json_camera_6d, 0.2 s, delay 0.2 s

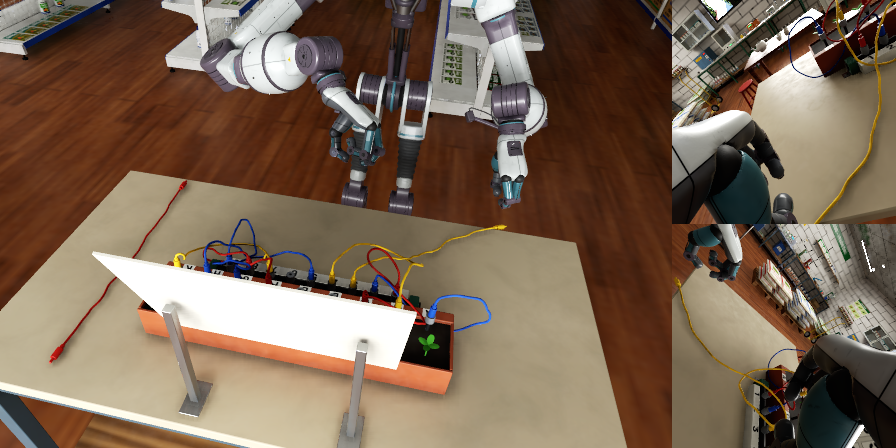R 37 -136 1084, -15 94 31, 82 29 -49, 12, tips 24 35 133, 26 81 135, 8 54 93. L 424 -61 1230, 2 78 63, -6 -62 78, 10, tips 24 -37 133, 26 -79 135, 9 -54 93. Base. Camera 861, 4 -75 -66
{"right": {"position": [0.037, -0.136, 1.084], "rotation": [0.548, -0.183, 0.816, 0.824, 0.288, -0.488], "gripper": 0.012, "thumb": [0.024, 0.035, 0.133], "index": [0.026, 0.081, 0.135], "middle": [0.008, 0.054, 0.093]}, "left": {"position": [0.424, -0.061, 1.230], "rotation": [-0.998, 0.052, -0.036, -0.060, -0.624, 0.779], "gripper": 0.010, "thumb": [0.024, -0.037, 0.133], "index": [0.026, -0.079, 0.135], "middle": [0.009, -0.054, 0.093]}, "base": [0.000, 0.000, 0.000]}

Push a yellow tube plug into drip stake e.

{"right": {"position": [0.079, -0.136, 1.080], "rotation": [0.378, -0.019, 0.926, 0.883, 0.310, -0.354], "gripper": 0.013, "thumb": [0.024, 0.034, 0.133], "index": [0.026, 0.081, 0.135], "middle": [0.008, 0.054, 0.093]}, "left": {"position": [0.490, -0.037, 1.269], "rotation": [-0.986, 0.085, -0.145, -0.164, -0.660, 0.733], "gripper": 0.009, "thumb": [0.024, -0.037, 0.133], "index": [0.027, -0.080, 0.135], "middle": [0.009, -0.054, 0.094]}, "base": [0.000, 0.000, 0.000]}
